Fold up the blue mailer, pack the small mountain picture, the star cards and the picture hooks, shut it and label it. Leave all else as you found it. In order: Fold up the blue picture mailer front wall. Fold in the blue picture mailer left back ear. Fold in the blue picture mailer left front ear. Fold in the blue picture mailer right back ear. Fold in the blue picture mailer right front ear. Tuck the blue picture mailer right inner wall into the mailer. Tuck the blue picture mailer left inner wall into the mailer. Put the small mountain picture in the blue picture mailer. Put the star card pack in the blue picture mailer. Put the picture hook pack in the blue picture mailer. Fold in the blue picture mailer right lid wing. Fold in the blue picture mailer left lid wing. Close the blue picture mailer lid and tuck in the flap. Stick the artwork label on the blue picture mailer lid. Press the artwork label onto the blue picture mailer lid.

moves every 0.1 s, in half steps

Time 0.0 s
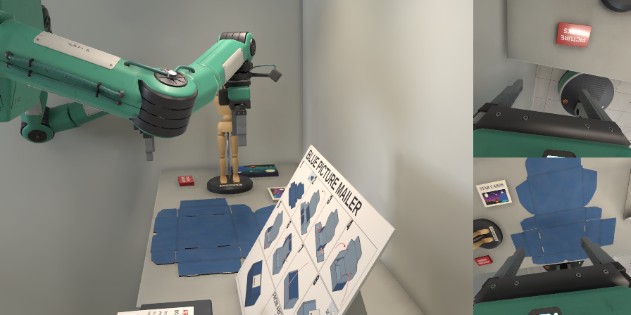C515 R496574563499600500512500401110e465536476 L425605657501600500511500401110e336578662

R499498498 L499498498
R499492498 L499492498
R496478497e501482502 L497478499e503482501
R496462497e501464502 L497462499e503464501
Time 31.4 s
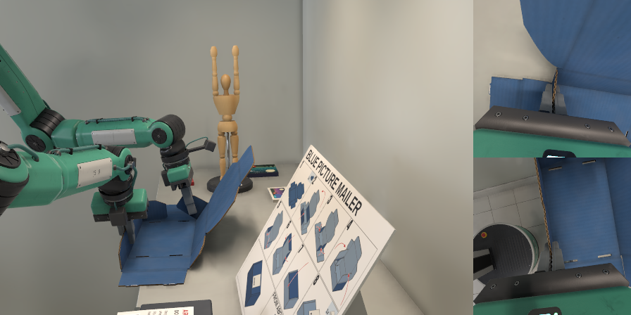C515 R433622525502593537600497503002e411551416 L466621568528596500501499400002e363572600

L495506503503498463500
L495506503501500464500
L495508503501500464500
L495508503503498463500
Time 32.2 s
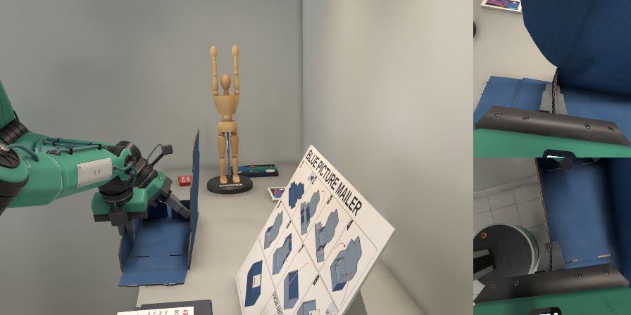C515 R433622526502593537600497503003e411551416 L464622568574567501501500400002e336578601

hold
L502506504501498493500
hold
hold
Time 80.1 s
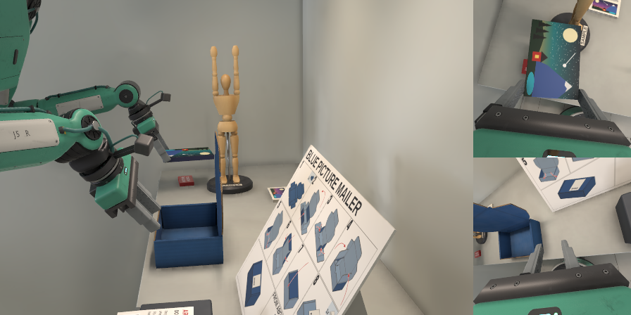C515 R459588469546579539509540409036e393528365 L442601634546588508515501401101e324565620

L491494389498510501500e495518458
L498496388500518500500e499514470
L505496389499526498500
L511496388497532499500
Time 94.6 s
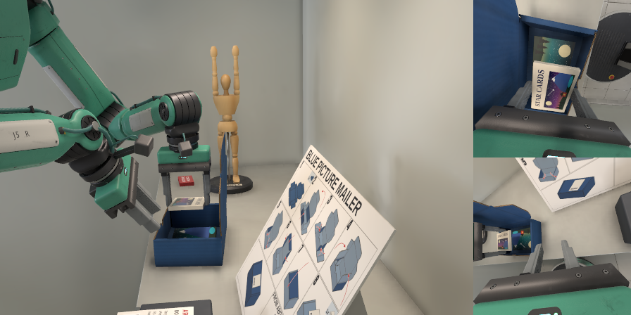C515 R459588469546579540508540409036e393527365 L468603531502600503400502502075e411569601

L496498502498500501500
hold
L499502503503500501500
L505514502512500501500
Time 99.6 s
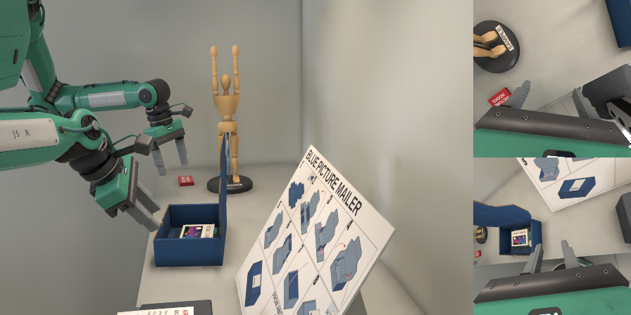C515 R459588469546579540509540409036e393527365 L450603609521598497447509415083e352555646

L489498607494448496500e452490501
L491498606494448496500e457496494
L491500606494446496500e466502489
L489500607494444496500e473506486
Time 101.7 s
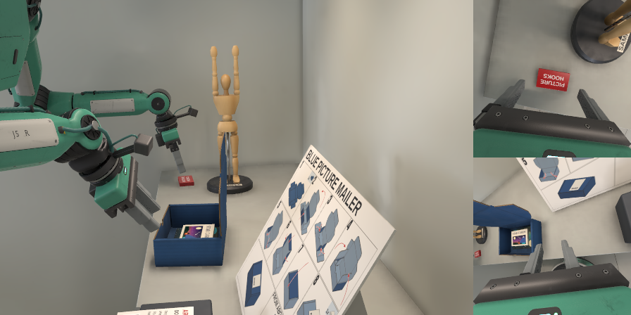C515 R459588469546579539508540409036e393527365 L451617652525597504518500402104e344559639

L514562502
L506542499
L502520499
hold
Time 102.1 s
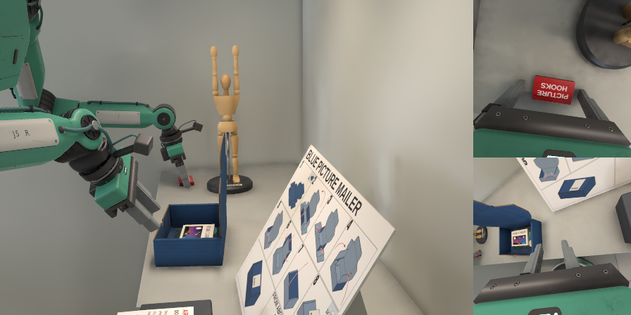C515 R459588469546579540509540409036e393527365 L453626653526597505518500402103e347562637

L499506498
hold
L499506498500500500468
L499502498
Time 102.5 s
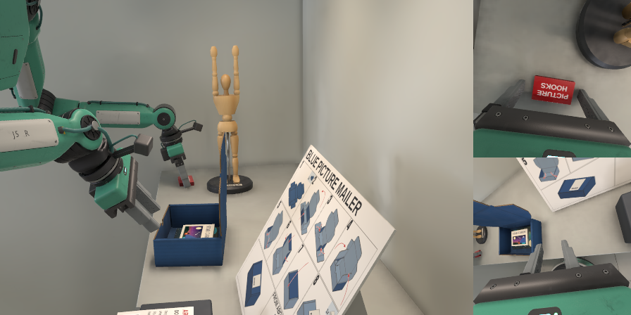C515 R459588469546579540509540409036e393527365 L453626653525597505518500402095e347562637

L500498500
L499496503
hold
hold
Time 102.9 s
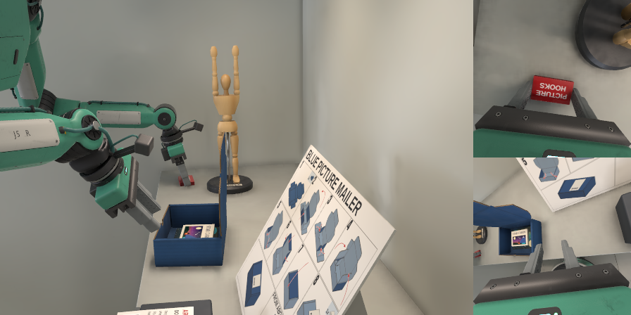C515 R459588470546579539508540409036e393527365 L453626653525597505518500402074e348562637

hold
hold
hold
L497466499
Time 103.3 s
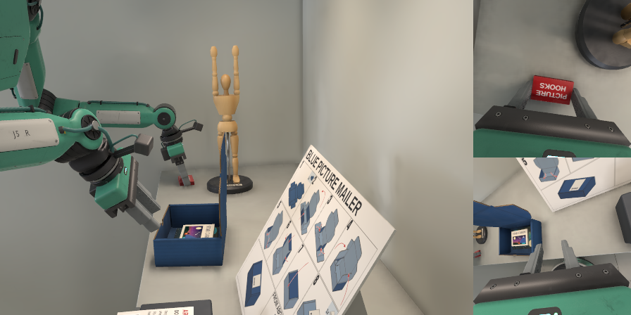C515 R459588469546579539509540409036e393527365 L453625653525597505518500402074e347562637

L498434496500502500500
L499414483500508500500
L498414463500514500500
L496438431500526500500
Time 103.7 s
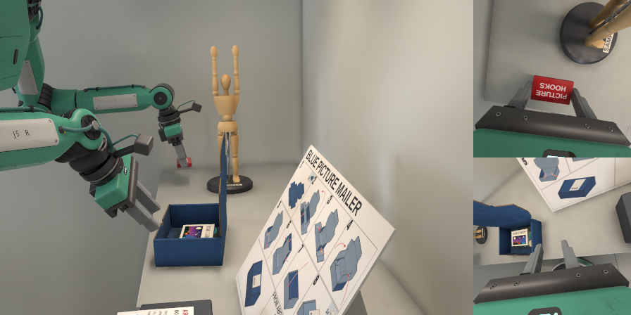C515 R459588470546579539509540409036e393527365 L453608647526597503510500401074e346558642

L493466406500538500500
L492482391499544498500
L493488388497544499500
L495492387498544501500e519508498
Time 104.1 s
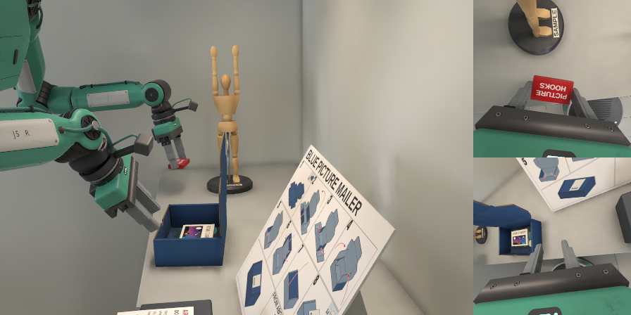C515 R459588469546579539509540409036e393527365 L452605624525597494478500402074e346556643

L498492388500546500500e527510496
L500492389500546500500e535512494
L503492390498546501500
L507494388498546501500
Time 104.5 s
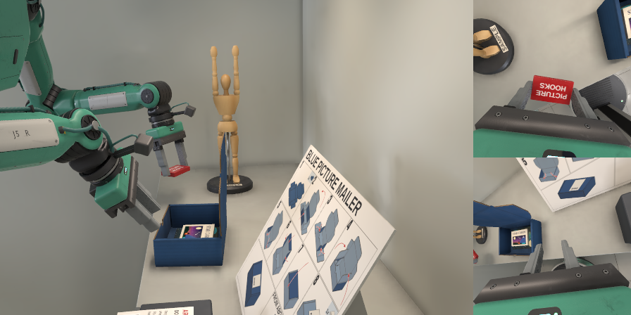C515 R459588469546579539509540409036e393527365 L453603600522597487447500415074e353559642

L513494388497546499500
L516494390497546499500
L517496392500546500500e573530463
L520498393500546500500e576530455
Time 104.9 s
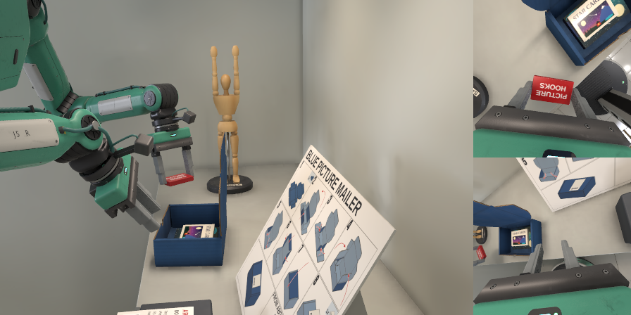C515 R459588469546579539508540409036e393527365 L456603576516597480421500438074e367564637

L522498392497546499500e579528451
L523496394497546499500e582522448
L524496396500546500500e583518443
L524496396500546500500e584514438
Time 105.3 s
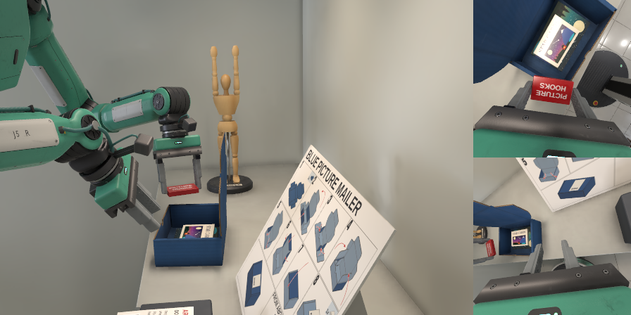C515 R459588469546579539508540409036e393527365 L462603553508597476405500469074e384569626

L523498394498546501500e582510435
L523498394498546501500e580506431
L521496404499544498500
L512496441499526498500
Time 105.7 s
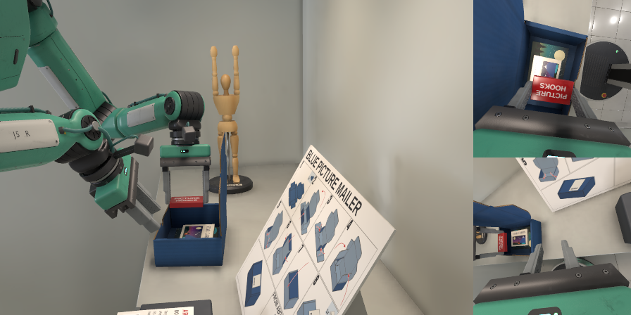C515 R459588469546579540508540409036e393527365 L467602532500597475400500501074e401570612

L502498481
hold
L497498504
L499498503500500500500
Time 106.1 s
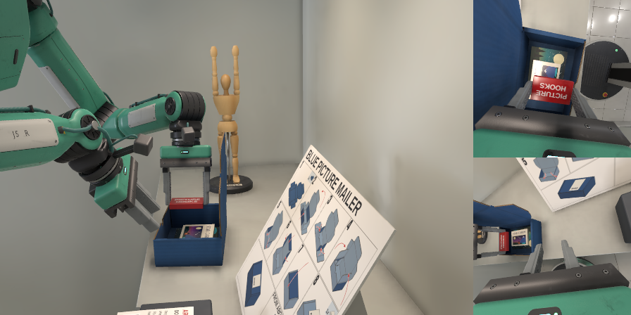C515 R459588469546579540509540409036e393527365 L467602531500597474400500502074e403570610

hold
L506514499
L521540497
L522558496
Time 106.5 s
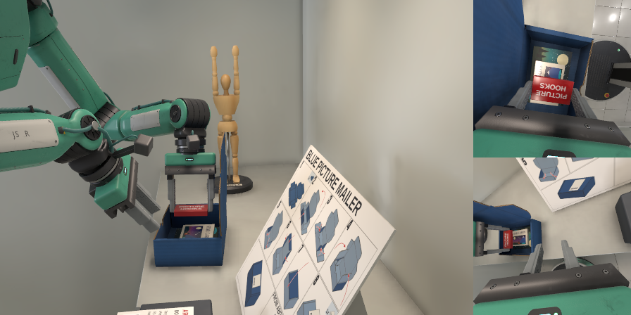C515 R459588469546579540509540409036e393527365 L470608531499597475400500502074e404570609

L513562498
L502554499
L496536502
L496520502
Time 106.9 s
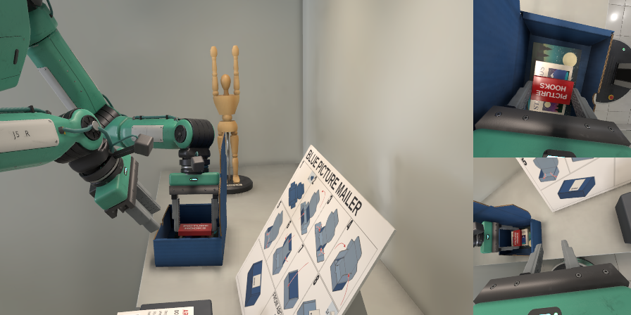C515 R459588469546579540509540409036e393527365 L471619530499597474400500502074e402571607

hold
hold
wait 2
L499498503
L500498504
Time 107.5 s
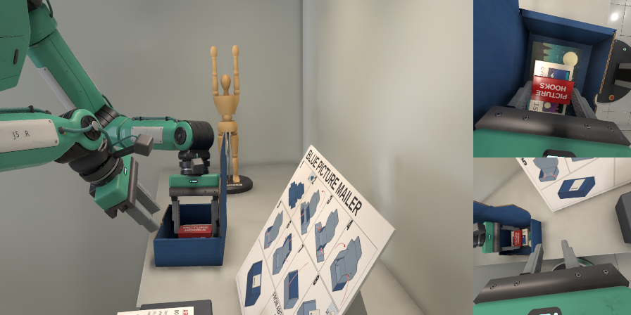C515 R459588469546579540509540409036e393527365 L471619530499597474400500502074e402572607

hold
hold
hold
L498502501
L496504502
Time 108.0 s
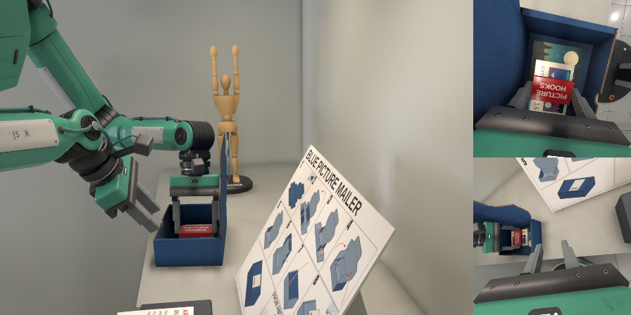C515 R459588469546579540509540409036e393527365 L471619531500597474400500502074e402572607

L496504502
hold
hold
L496504502498500501508
hold
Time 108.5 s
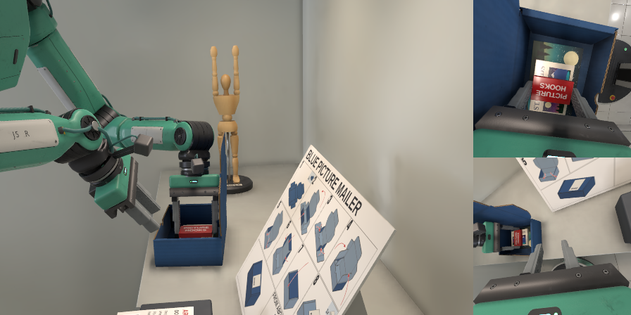C515 R459588469546579540509540409036e393527365 L471619531500597474400501502079e402572607

hold
L499504503501500502500
L499486503
L499456503
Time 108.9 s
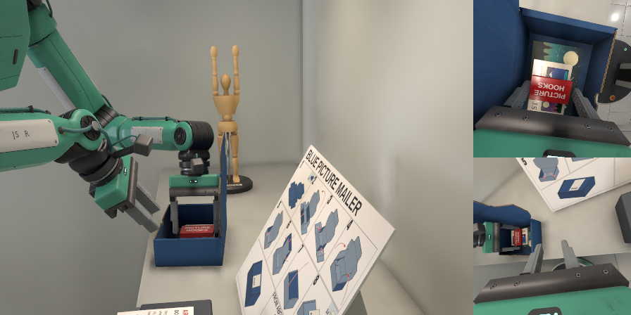C515 R459588469546579540509540409036e393527365 L471619531500597474400500502082e402571607

L496428506
L491418518
L484418532e503488525
L480420547
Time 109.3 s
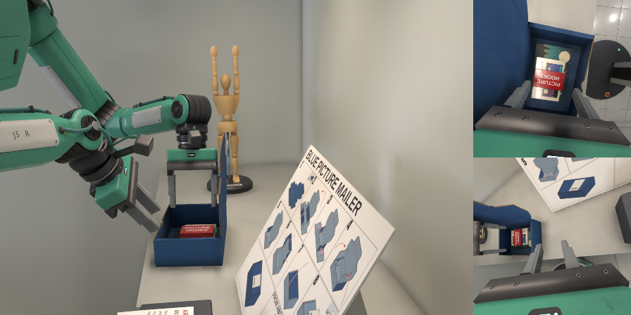C515 R459588469546579540509540409036e393527365 L470603534500597474400500502082e404569612

L482440542
L491470522
hold
hold
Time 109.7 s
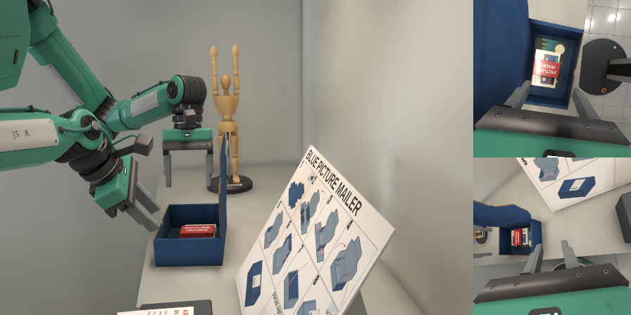C515 R459588469546579540509540409036e393527365 L468595540500597474400500502082e403567616

hold
hold
hold
B493494501
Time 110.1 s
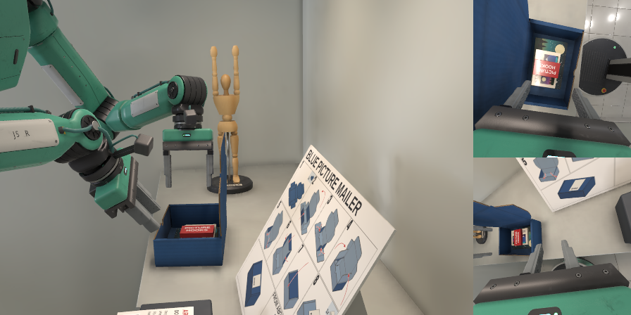C515 R459588469546579540509540409036e393527365 L468595540499597474400500502082e403567616

B481485504
B468475506
B461469507
B461468507
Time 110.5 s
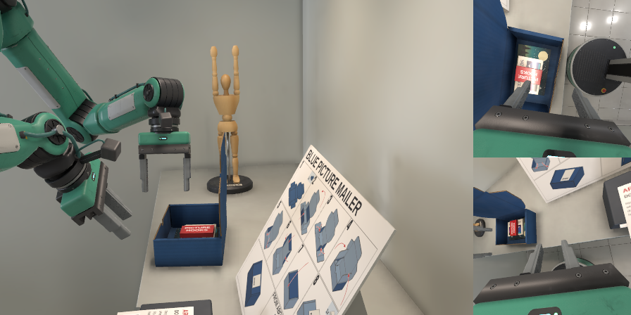C515 R445588460546579540510540409036e383527356 L452594531500597474400500500082e390567608

B466473506
B477482504
B490492502
hold
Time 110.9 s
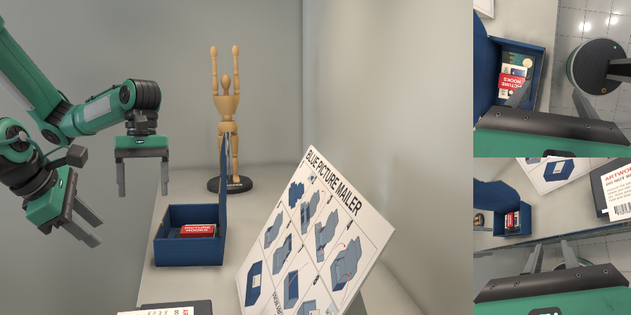C515 R438588454545579541511541409036e376528349 L444595525500597474400500499082e378567600

hold
hold
hold
hold
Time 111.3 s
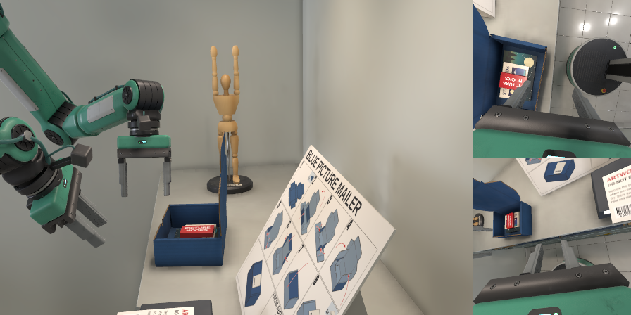C515 R438588455545579541511540409036e376527349 L445595525500597474400500499082e378567600

hold
hold
hold
hold
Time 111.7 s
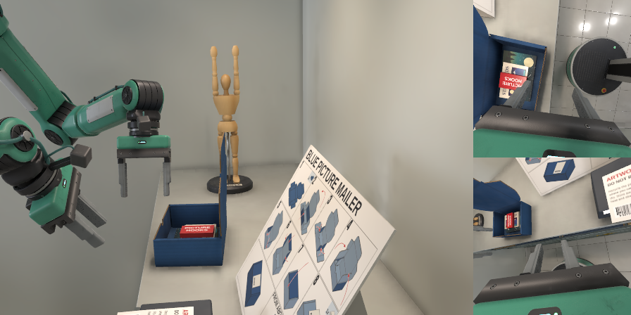C515 R438588455545579541511540409036e375527349 L445595526500597474400500499082e378567600

R529494524495474494497 L489482543500500500460
R560490547490448485500 L483468586500500500460
R576488557489438481500 L483464608497500499464
R574490558488438484500 L482466606
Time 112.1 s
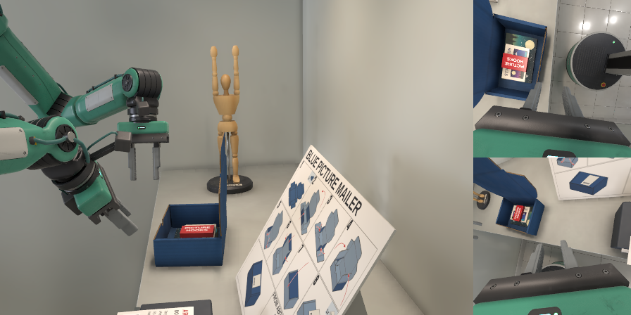C515 R451587464537578551546532417033e387526354 L442589543501596473400500499033e373563612

R572488554488438484500 L483462603498502501500
R571488552489436481500 L488462601498502501500e466462563
R571490551489436481500 L504462598
R571490551489438481500 L523464591498500501500
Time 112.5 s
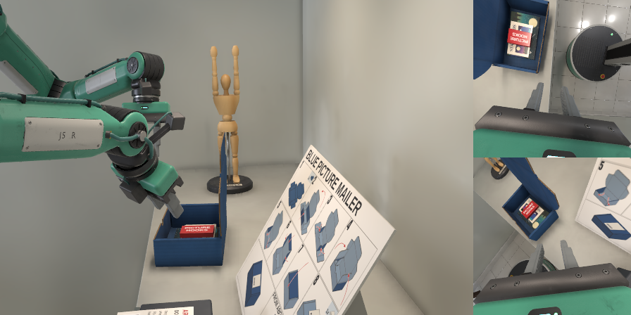C515 R467585476521579558582518446033e405521364 L442581564500596472400500500034e365554626

R572492550487438482500 L555468574498502501500
R572494548488438484500 L580476551
R572492548490436483500 L597486522
R565492544490440483500 L604492499497500499500
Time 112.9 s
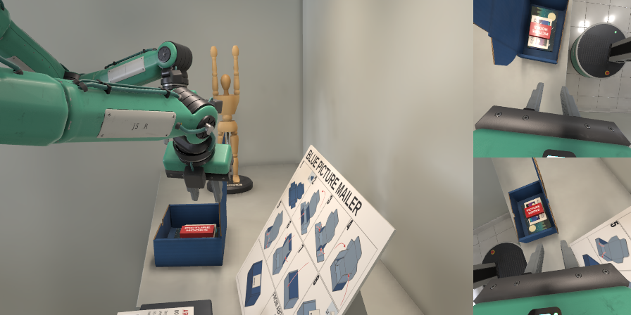C515 R483584487503582557599504489033e421520381 L460577573499596471400499501034e375549627

R537492527492464488500 L604496486
R511494508497488495500 L604498481
L603498480
L596498479499502498500
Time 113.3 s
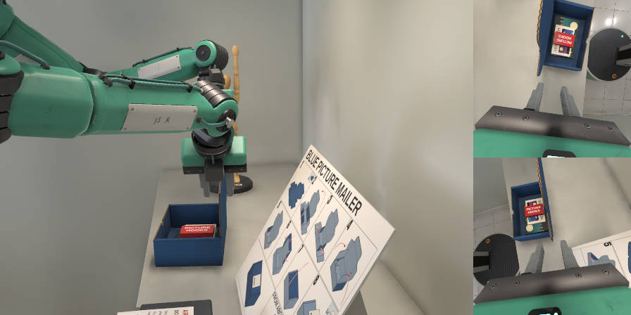C515 R486583489500583556600500500033e425519389 L482577570499595469400499501034e394547616

L562498486
hold
L499500498
hold
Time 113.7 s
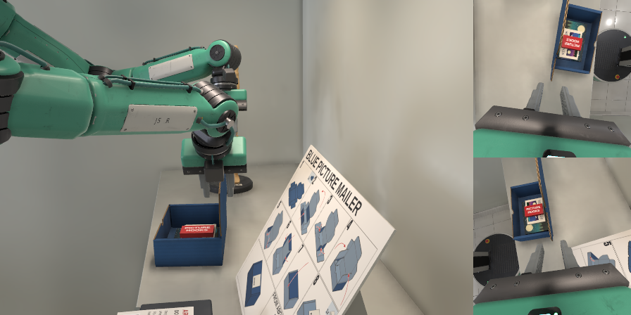C515 R486583489500583556600500499033e425519389 L488577569499595469400500502034e400545611

hold
hold
R499500498
L497498495
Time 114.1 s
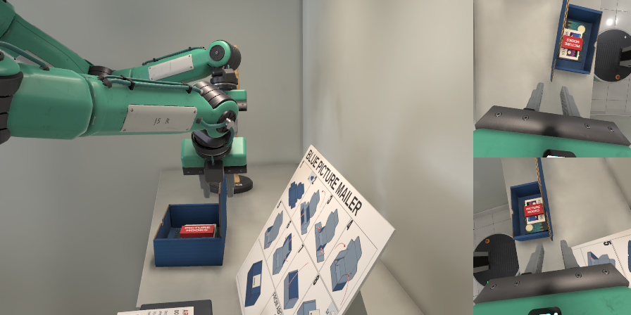C515 R486583489500583556600500499033e425519388 L488577569499595469400500502034e400545611

R499498498 L497498495
hold
hold
R493514512 L498522492
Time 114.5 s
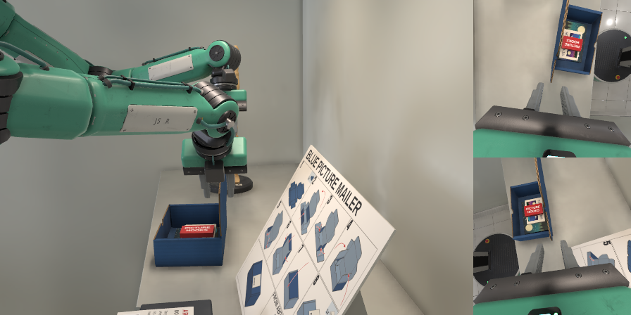C515 R486583489500583556600500499033e425519389 L488577569500595469400500502034e400545611

R490530525e508512525 L499546485
R491538527 L499556483
R496534524 L499550485
R498534523 L497546484
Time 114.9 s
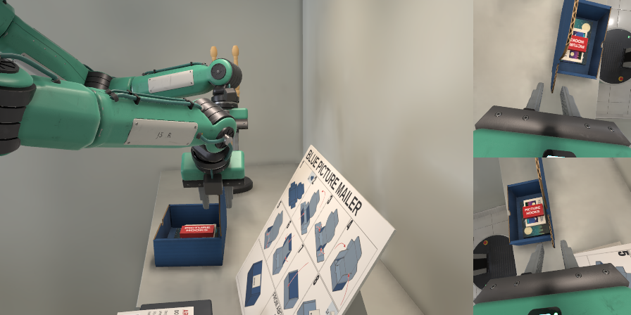C515 R485592495500583556600500499033e426523393 L488589565499595469400500502034e399548608

R498530519 L497542484
R497518512 L498526490
hold
R497498499500500500500 L497496499
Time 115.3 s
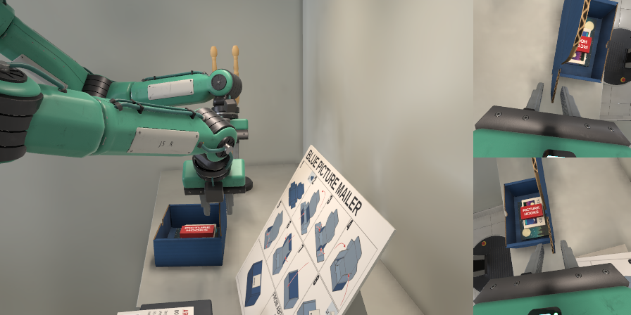C515 R485595497500583556600500499033e426525397 L488594563499595469400500502034e399550606

hold
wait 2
R498496501
L498496501
hold
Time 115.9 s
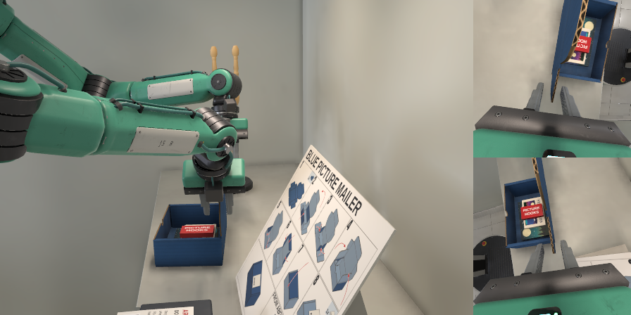C515 R485595497500583556600501499033e426525397 L488594564499595469400500502034e399550606

hold
hold
R497496499500500500467 L497498499501500502466
hold
R497498499
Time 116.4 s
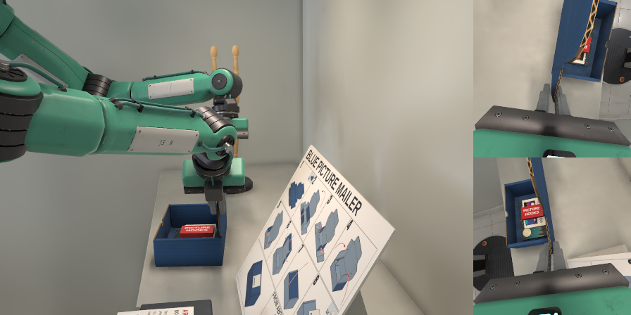C515 R485595497500583556600501499003e426525397 L488594564499595469400499502003e399550606

hold
hold
hold
R494498501499510498500 L493498499500488500500
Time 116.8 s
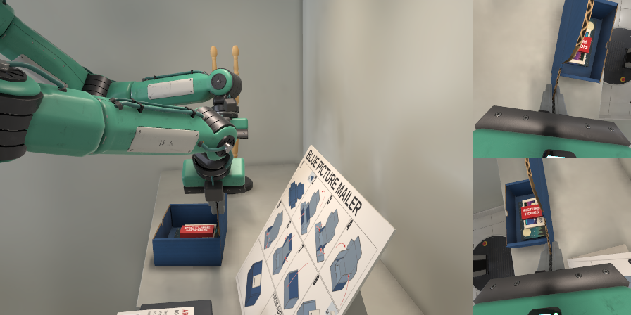C515 R485595497500583556600501498002e426525397 L488594564499595469400500501002e399550606

R487498502500528500500 L488498497500470500500
R481498502500544500500 L482498495501454502500e472526498
R479498503500554500500 L480498494501446502500e466530494
R478500506499560498500 L478498491500440500500
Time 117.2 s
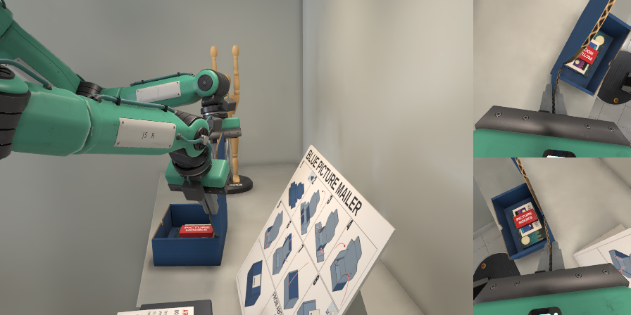C515 R481595498519583552594501465002e425524392 L485593563510595471405500467002e392555607

R477500508500560496500 L478500491501438497500
R477502511500560496500 L477500489500438496500
R478502515502560495500 L478500486500438496500
R481502516503560492500 L482500484499440494500
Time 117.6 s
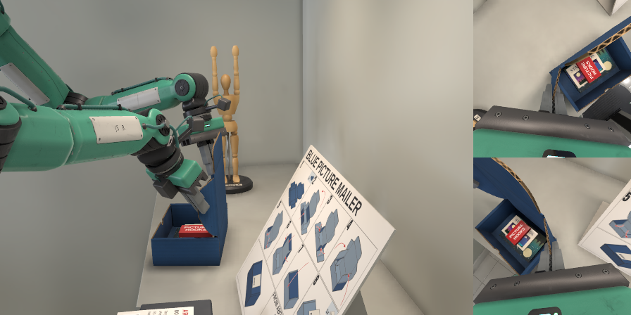C515 R477595500543582538569498427002e421531392 L480594561526594479430503429002e382562606

R484502517503558492500 L482502484497442495500
R486504518503556492500e485556552 L482504482497444493500
R486504518505556491500e487552557 L484504481496444491500
R486506518506554488500e485554562 L486504480495446489500
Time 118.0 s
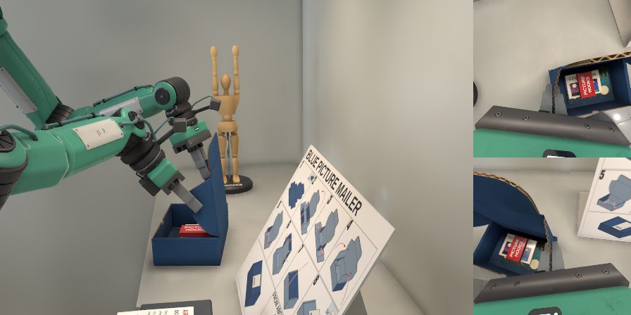C515 R474595503561577518532496405002e417543402 L477595558539592489466503406002e374569600

R486506518507552488500e483552566 L486504480495448489500
R486508518508546485500e479546563 L485506483493452486500
R485512516508540480500e476542556 L485508483493460481500
R484516512508530474500e473538542 L485512487494470474500
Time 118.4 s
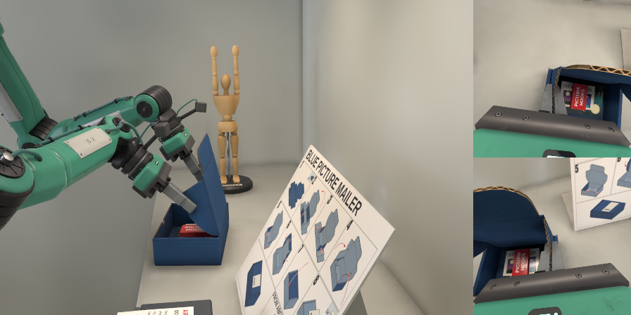C515 R472597506574567499498499400002e413553415 L475596555553585499499500400002e365576591

R481520507506516466500e473532522 L480516492495484467500
R479524501502504462500e473528508 L480522494497494461500
R478528500501500460500e472526507 L480524496499500461500
R480528501500498462500e475524508 L483524497502502462500
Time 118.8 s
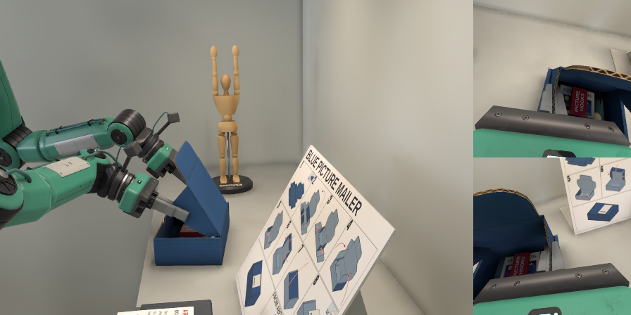C515 R468601507591542496494502400002e407560418 L471600554575566500503497400002e347580590

R482528500499496465500e478520510 L484526499503502463500
R484526499498496468500e483516510 L488524499502504468500
R488524499499496474500 L490520498505504473500
R490518498499496485500 L495514498506502484500
